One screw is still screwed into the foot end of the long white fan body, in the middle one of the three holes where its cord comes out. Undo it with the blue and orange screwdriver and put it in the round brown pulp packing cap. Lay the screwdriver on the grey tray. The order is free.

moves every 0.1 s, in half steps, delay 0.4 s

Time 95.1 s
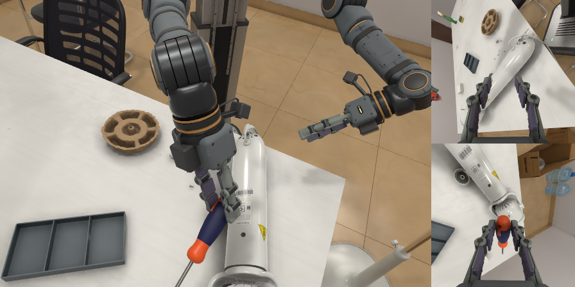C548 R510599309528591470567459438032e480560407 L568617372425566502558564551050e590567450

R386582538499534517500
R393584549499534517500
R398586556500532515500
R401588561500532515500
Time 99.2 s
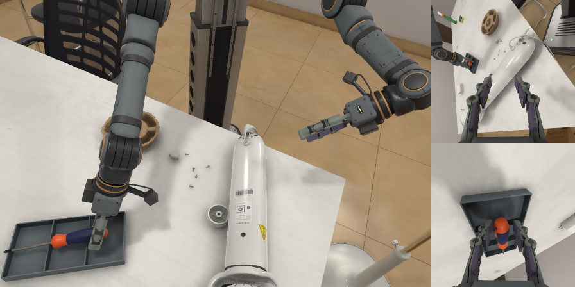C548 R449655322470591470516474405043e470563410 L568617372425566502558564551050e590567450

R517436522501502498500
R521426529505502488500
R530428537508502477460
R547442553511500466460
R565458570513500459460
R581474590512500457500
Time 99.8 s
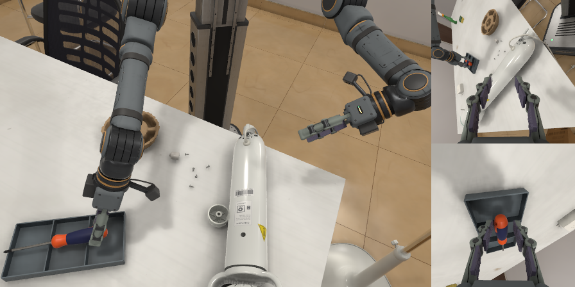C548 R450650323470591470516474405043e466569417 L568617372425566502558564551050e590567450

R591484600513500459466
R597494607511500461500
R599500608512500463500
R599506608512500465500
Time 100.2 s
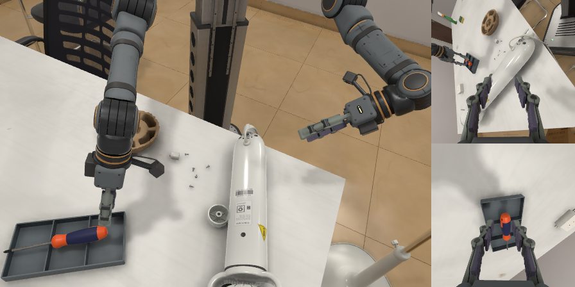C548 R457641330484595474511476404035e458574425 L568617372425566502558564551050e590567450

R599508606511500466500
R599512606511500466500
R601514606511500466500
R600516604511500467500
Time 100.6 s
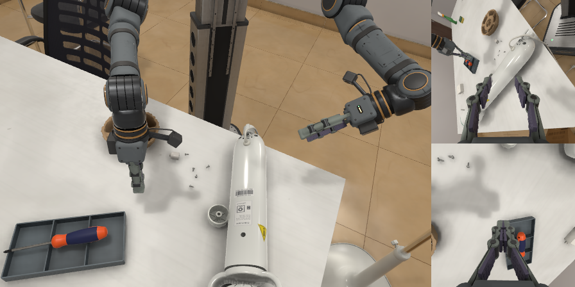C548 R471639346505598480506480402000e451578437 L568617373425566502558564551050e590567450

R601520601511500466500
R603524599511500466500
R603528594511500461500
R603534586513500459500
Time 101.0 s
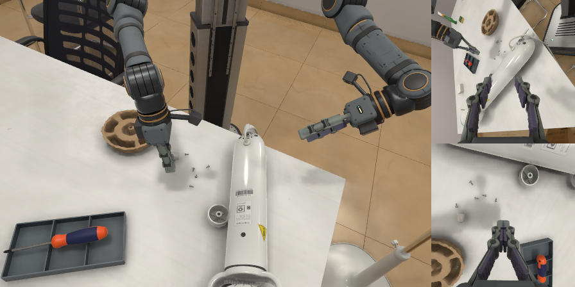C548 R487641363523596485503484401000e449581449 L568617372425566502558564551050e590567450

R597538571513500459500
R579538549509500462500
R557532529508500471500
R531520514
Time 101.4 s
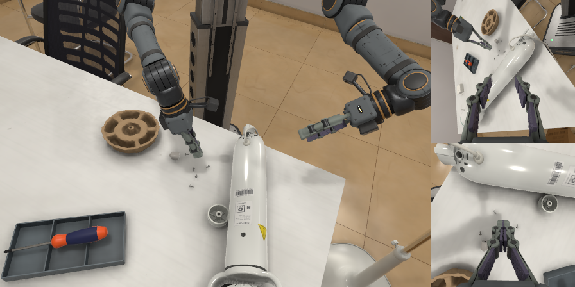C548 R503645379540591491500490401000e452584460 L568617372425566502558564551050e590567450

R514508506503500491500
R503500503
hold
hold
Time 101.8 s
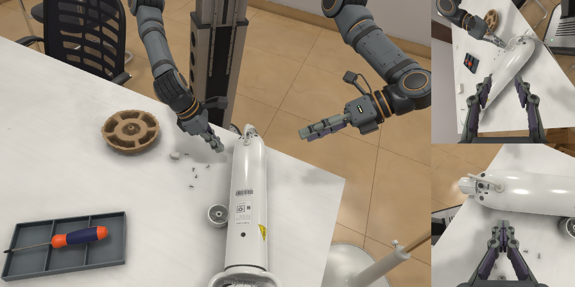C548 R517651388558581496499496400000e458586466 L568617373425566502558564551050e590567450

hold
hold
hold
R500500500
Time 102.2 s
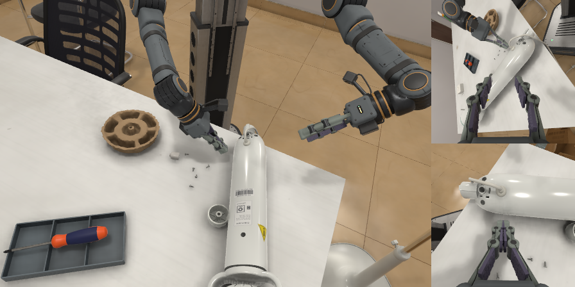C548 R518652389562579497499497400000e459587465 L568617372425566502558564551050e590567450

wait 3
R515498502
R529498500
R544498499
R550498500
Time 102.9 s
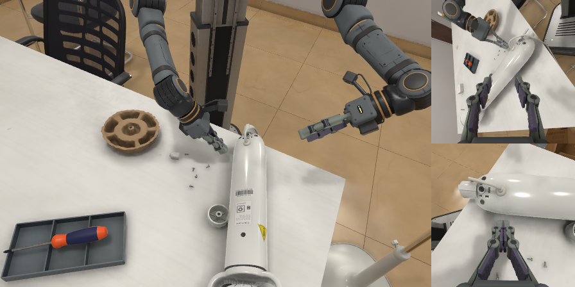C548 R518653388562579497499497400000e459587465 L568617372425566502558564551050e590567450

R552498499
R554498498
R558498497
R558498497
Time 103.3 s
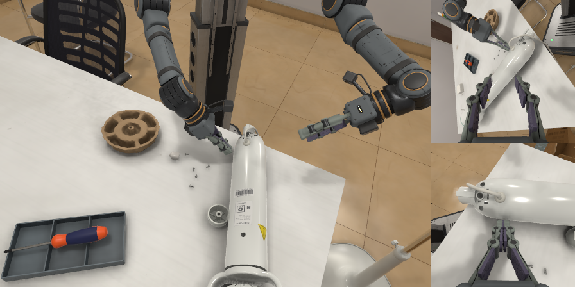C548 R523653388562579497499497400000e462587465 L568617372425566502558564551050e590567450

R558498497
R556498498
R556498498
R549492498500500500540
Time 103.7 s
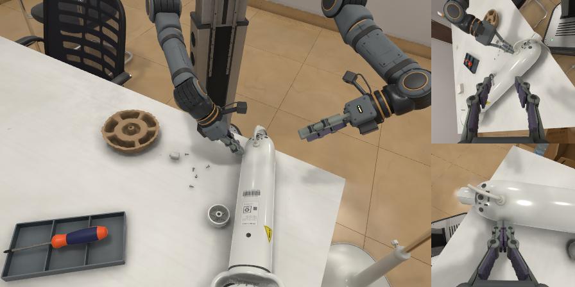C548 R531653388562579497499497400000e470589465 L568617373425566502558564551050e590567450

R517472501500500500540
R476446505500500500540
R437418506498500499540
R417404508499500498537
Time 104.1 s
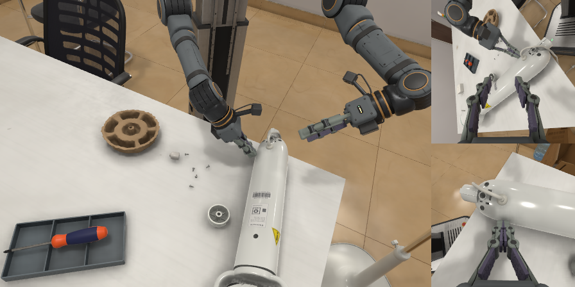C548 R540653387562579497499497400000e478589464 L568617372425566502558564551050e590567450

R415404509
R428416509
R452444508 L501498502
hold
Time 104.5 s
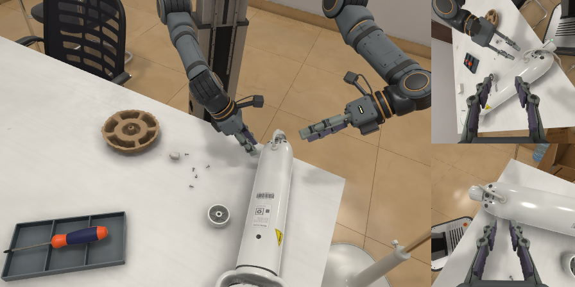C548 R537644387561579496498497400034e477589465 L569617372425566502558564551050e590567450

hold
R499496502
hold
hold
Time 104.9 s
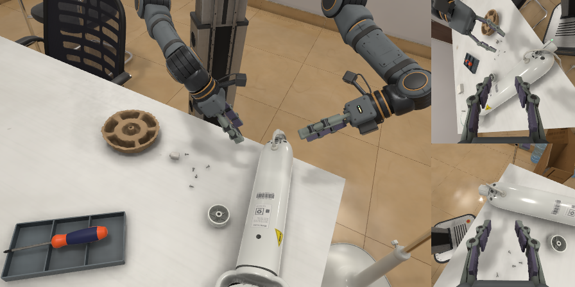C548 R526632388562578496498497400050e462587466 L568617373425566502558564551050e590567450

hold
hold
hold
hold
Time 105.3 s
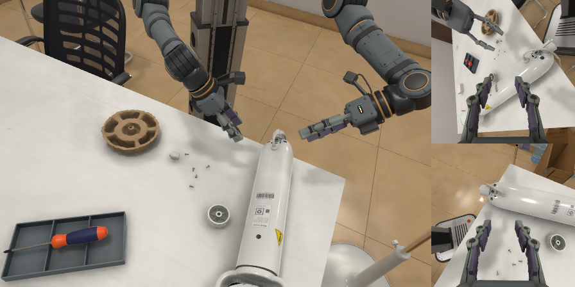C548 R526631388562578497499497400050e461587466 L568617372425566502558564551050e590567450

hold
hold
hold
hold
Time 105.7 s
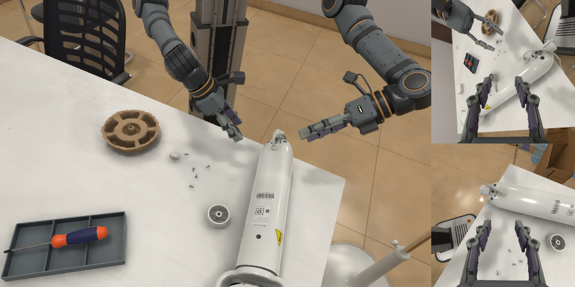C548 R526631388562578497499497400050e461587466 L568617373425566502558564551050e590567450

hold
hold
hold
hold
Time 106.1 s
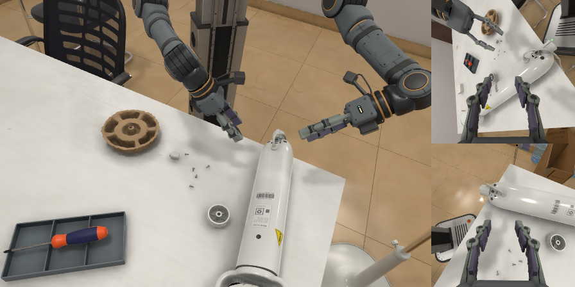C548 R526631388562578497499497400050e461587466 L568617373425566502558564551050e590567450

done
